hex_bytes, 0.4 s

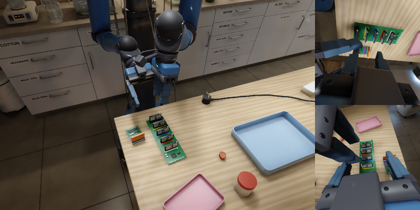R -27 460 504, 39 46 -80, -90 1 -43, 85. L 11 436 491, -10 97 -21, 40 -15 -91, 42. Camera 1445, 0 70 72, 100 0 0

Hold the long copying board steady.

8018018028008008001B07DE9607717FD7FA7F1590
